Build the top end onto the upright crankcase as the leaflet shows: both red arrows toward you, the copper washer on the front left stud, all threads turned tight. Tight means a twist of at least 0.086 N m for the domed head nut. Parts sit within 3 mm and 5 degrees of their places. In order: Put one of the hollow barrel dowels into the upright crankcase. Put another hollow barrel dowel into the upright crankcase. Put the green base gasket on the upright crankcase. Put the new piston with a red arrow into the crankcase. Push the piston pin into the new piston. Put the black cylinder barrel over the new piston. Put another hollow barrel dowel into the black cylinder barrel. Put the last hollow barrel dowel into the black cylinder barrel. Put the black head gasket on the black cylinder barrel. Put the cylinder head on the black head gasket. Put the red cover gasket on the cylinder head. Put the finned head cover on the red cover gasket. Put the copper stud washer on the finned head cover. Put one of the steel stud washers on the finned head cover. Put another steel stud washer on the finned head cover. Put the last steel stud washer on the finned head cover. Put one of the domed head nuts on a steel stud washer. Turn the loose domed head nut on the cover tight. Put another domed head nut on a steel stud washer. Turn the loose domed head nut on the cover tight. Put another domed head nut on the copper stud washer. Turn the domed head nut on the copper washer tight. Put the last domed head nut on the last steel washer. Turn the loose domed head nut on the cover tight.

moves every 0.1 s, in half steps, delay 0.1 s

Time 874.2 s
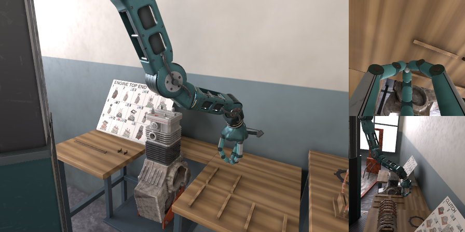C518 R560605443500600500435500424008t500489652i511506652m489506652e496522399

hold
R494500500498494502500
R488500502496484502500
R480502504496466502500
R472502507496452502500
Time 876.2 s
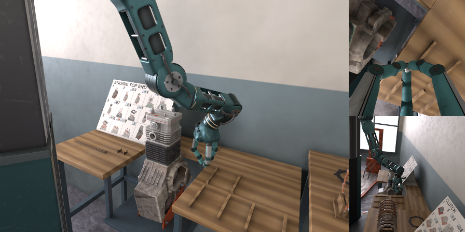C518 R534605436502600500592498462007t500489652i511506652m489506652e496522399

R493500462500432500500
R497500462498434500500
R503500464498434500500
R509500464500432498500
R515502466500432498500
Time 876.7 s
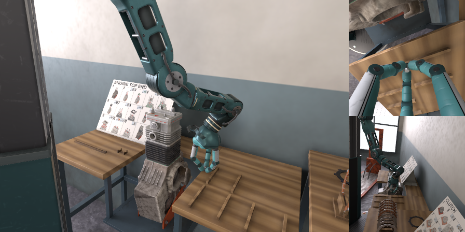C518 R533605426502600501598498522007t500489652i511506652m489506652e496522399

R517502468498432498500
R519500470498432500500
R521500472500434500500
R527500473500434498500
R529498475498432498500
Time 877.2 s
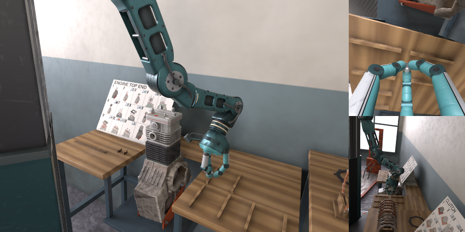C518 R539605418502600503568496573007t500489652i511506652m489506652e496522399

R530498479498432500500
R532498483498432500500
R534500487498432500500
R536500495498432500500
R538500499498432500500
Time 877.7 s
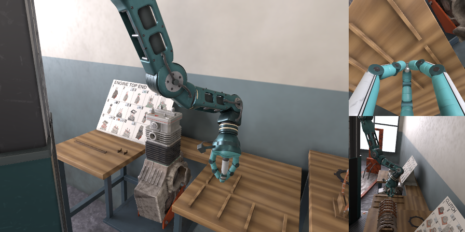C518 R547605413500600503513497599007t500489652i511506652m489506652e496522399

R538496505500432498500
R538494511500432500500
R534490519500432500500
R535486527502432500500
R533484533502432498500
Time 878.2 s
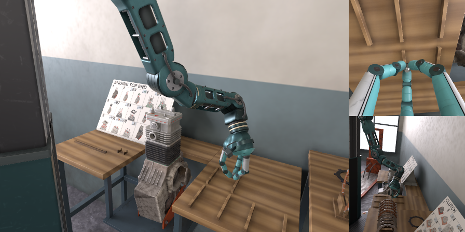C518 R557604416498600502453497588007t500489652i511506652m489506652e497522399

R533480537500432498500
R527478539500432500500
R521478544500432500500i492494496m510493494
R517478548502432500500i492494496m510493494
R515476552502432500500i492494495m510493493
